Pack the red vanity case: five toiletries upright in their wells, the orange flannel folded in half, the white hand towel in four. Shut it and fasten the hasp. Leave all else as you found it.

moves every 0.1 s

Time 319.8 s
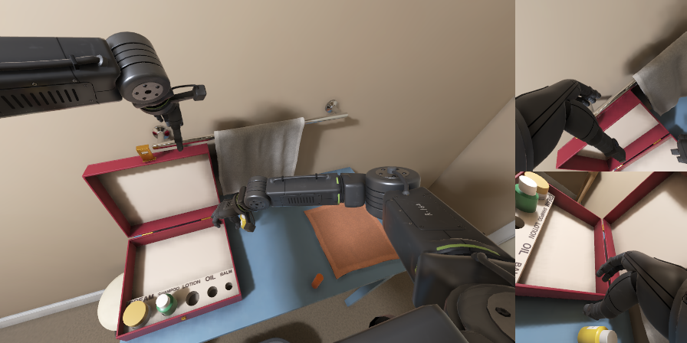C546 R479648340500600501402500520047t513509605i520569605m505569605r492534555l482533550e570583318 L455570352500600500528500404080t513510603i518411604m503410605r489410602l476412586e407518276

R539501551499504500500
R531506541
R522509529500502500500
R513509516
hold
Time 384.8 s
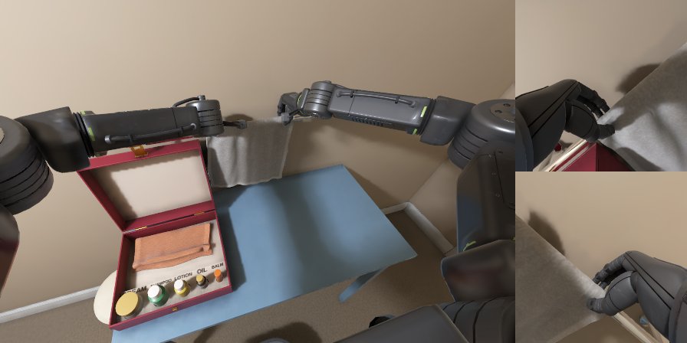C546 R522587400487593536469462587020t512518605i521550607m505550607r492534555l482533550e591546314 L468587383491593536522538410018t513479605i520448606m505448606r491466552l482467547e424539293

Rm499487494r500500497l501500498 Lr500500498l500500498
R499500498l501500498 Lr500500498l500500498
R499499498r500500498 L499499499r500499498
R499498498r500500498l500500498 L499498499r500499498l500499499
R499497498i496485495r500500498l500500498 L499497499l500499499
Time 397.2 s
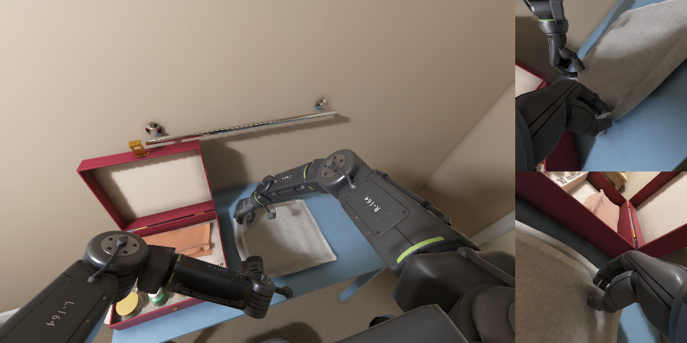C546 R489675357500600500400500496018t513522605i520552606m505552605r492534555l482533550e546577323 L500673308500600500511500401001t513469604i520456605m505456604r492464547l482465543e437593286

Rt500507499i500494499m500495500
Ri500494500m500495500
Rt500506500i500494500m500495500
Rt500501500i500494500m500495500
Ri500493499m500495500
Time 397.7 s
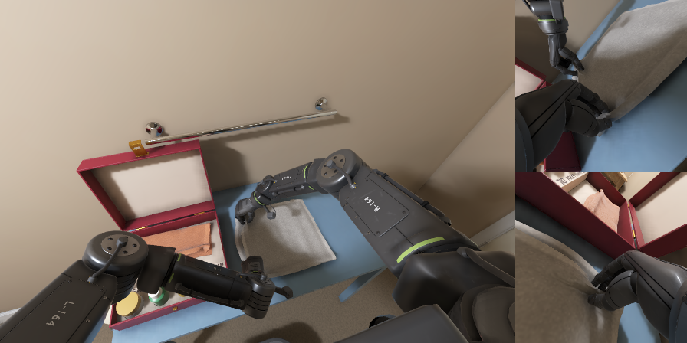C546 R489674357500600500400500496009t513524605i521545606m505546606r492534555l482533550e546577323 L500673308500600500511500401001t513469604i520456605m505456604r492464547l482465543e437593286

Ri499493498m500494500
Ri499494498m500494499
R502501499t500506499i499497499m500498499
Rt501516496i498494498m499495497r500500499l500500499
R502502499t502525492i496490496m498492495r500500497l501500498
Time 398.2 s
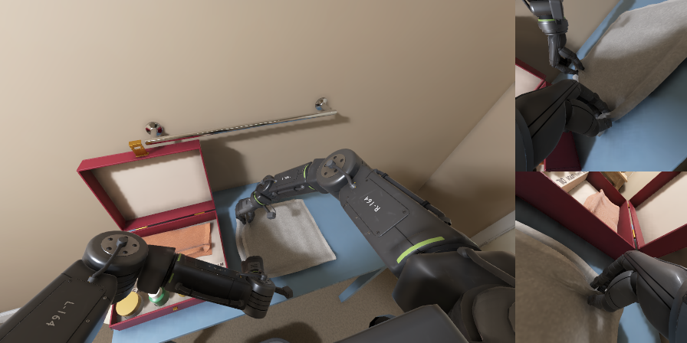C546 R489674357500600500400500496006t513523605i521541605m505542605r492534555l482533550e546577323 L500673308500600500511500401001t513469604i520456605m505456604r492464547l482465543e437593285

Rt503529489i495487494m498489493
Rr500500498l501500498
Rr500500498l500500498
Rt503528489m498489494r500500498l500500498
Rt503529489i495487494r500500498l500500498
Rr500500498
Rr500500498l500501498
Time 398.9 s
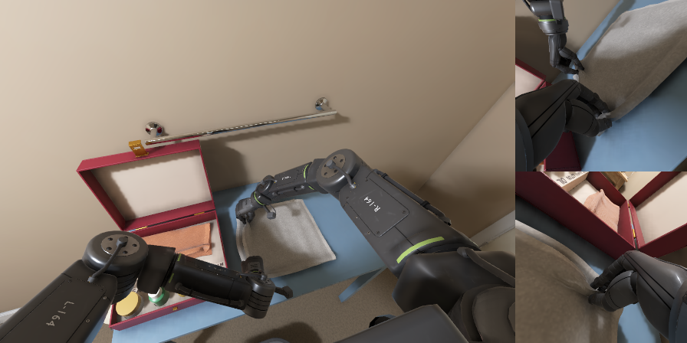C546 R489675357500600500400500496004t512524605i520541605m505541605r492533550l482533545e546577323 L500673308500600500511500401001t513469604i520456605m505456604r492464547l482465543e437593286

Rr500501498
Rl500501498
Rr500501499
R503495499500502501500l500501499 L500494500500501500500
R508486499499504503500r499501499 L502486501500504500500
R514475500499507505500e533482505 L504476503500506500500e496483510
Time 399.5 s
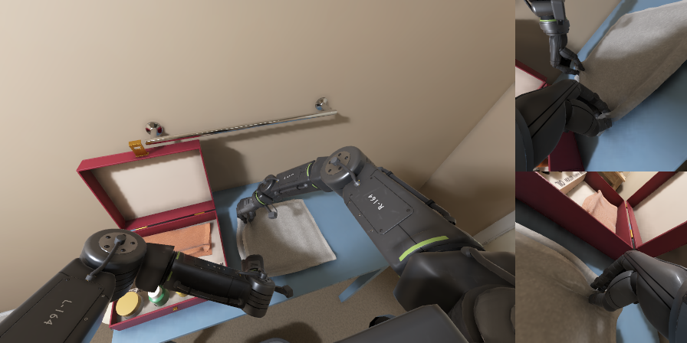C546 R490672357498600500400498498004t512525605i520541605m505542605r492535548l482535543e549576323 L501671308500600500509500400000t513469604i520456605m505456604r492464547l482465543e436592286

R520465501499508506500r500501499e542477504 L507469503500508501500e497478512
R525460502499509508500m498488493r500501499e548476501 L510464502500509502500e500474514
R530458504499509509500 L511462502500510503500
R529462505499509510500 L511464501499509503500
R526469505499507508500i495486493 L509470501499507503500
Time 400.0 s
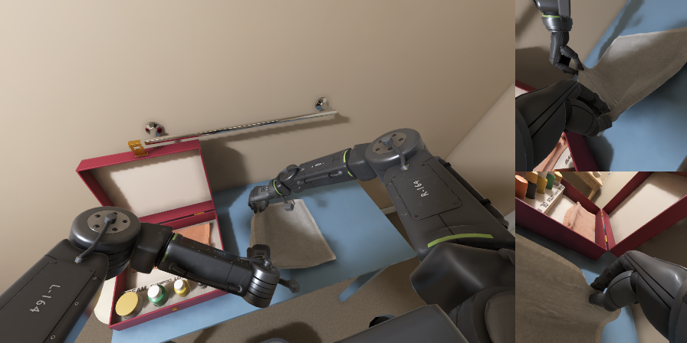C546 R501656359487599499402487511004t512525605i520541605m507542606r491536547l482535543e568565324 L505656310496600500496500400000t513469604i520456605m505456604r492464547l482465543e436582291

R517479503499505506500 L506479501500505503500e500492503
R509488501 L503488500e500498501
Rt503529489i494487494m497487493
L499499499500500500500
hold
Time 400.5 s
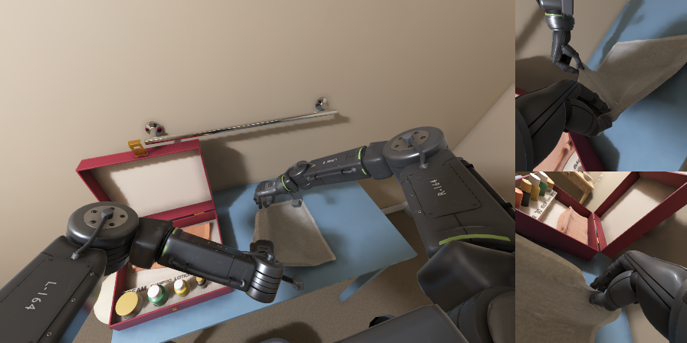C546 R504652359483598499403483515004t511525605i520541605m505542606r491536547l482535543e575563322 L506652310494600500492500400000t513469604i520455605m505456604r492464547l482465543e436579292

Rm499486492
Rt504529488m499486492
hold
R500500499
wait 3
R499489501501501502500 L496489501500501501500
R499476504501503505500 L493477503500503504500e497475508
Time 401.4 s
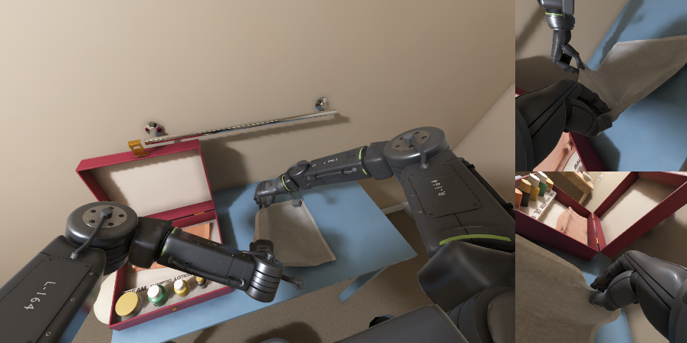C546 R504651360482598500403482515004t511525605i520541605m505542606r491536547l482535543e575563322 L505650310494600500492499400000t513469604i520455605m505456604r492464547l482465543e436579292

R498460508501505508500 L488460507501505506500e497454513
R498448509501506511500 L485449509501506509500e497440514
R499441510502507512500 L482441511501507510500e499425512
R498438510503508513500 L479438511502508512500e501419506
R498438509504509514500 L476438512504509514500e501415500
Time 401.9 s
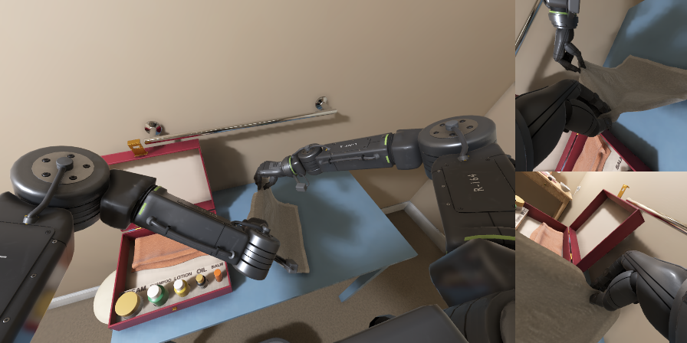C546 R503629364467594505409467524004t511525605i520541605m505542607r491536547l482535543e585555318 L498628315481598504482500402000t514469604i520455605m505456604r492464547l482465543e435554296

R498440507505510515500 L474439512505510516500e503418492
R499445505506511515500 L473444512506511517500e504425487
R499452503507512514500 L472451511508512518500e505432482
R498457501507513513500 L472456510509512518500e506439479
R498461499507513512500 L472461509509512518500e503451479
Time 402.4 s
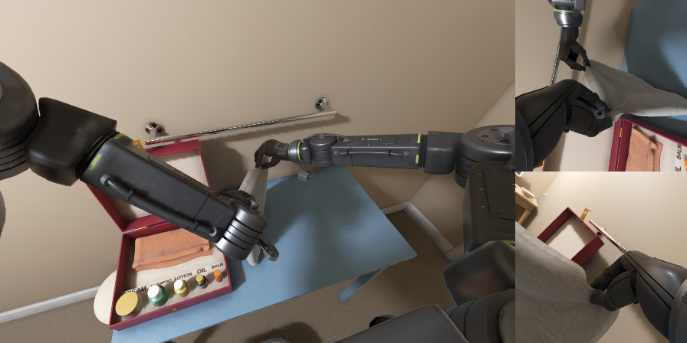C546 R502608367451585520423447534003t510526605i520541605m505543607r491536547l482535543e596554311 L486607321460589519466504406000t514469604i520455605m505456604r492464547l482465543e436523291

R498465497507513511500 L472465509510512518500e498462481
R497468496508512511500 L471469508510512517500e493470482
R494472496508513509500 L469472508511512516500e490475483
R491474495507513508500 L467475507511513516500e482482484
R488477493507513507500 L463478507512513515500
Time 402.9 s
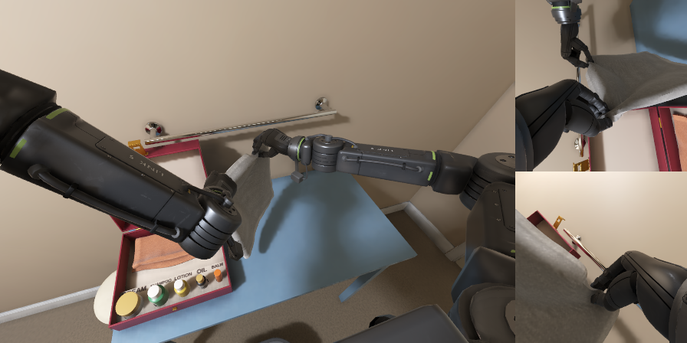C546 R500595367446575538438434541003t510527605i520541605m506544608r491536547l482535543e602563305 L473594326445573540448508415000t514469604i520455605m505456604r492464547l482465543e432510283

R484479491506513506500 L460482506513513515500
R479483489505513505500 L456485506514513513500
R474486487504514503500 L453489505515513512500e456506485
R469491485503514501500 L449493504515513511500e446514482
R464495483503514499500t506527489 L445498503516513510500e433527477
